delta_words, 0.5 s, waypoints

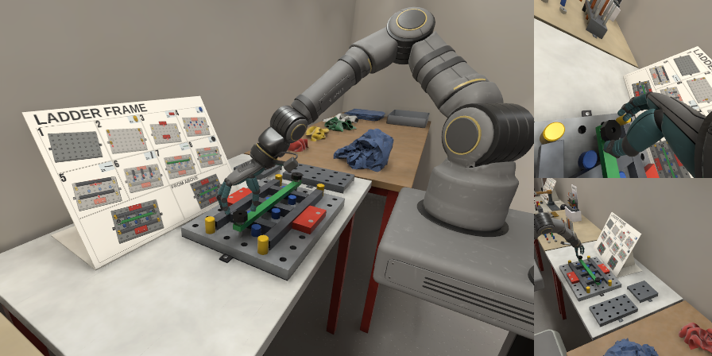R -52 307 582, 0 100 1, -99 0 -16, 46, tips 13 10 105, 20 69 106, 6 69 105. Base. Camera 388, 1 37 93, 100 -3 0

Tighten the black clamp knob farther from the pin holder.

R left 1 down 18 tipaway 0 close 1t500500500i500500500m500500500
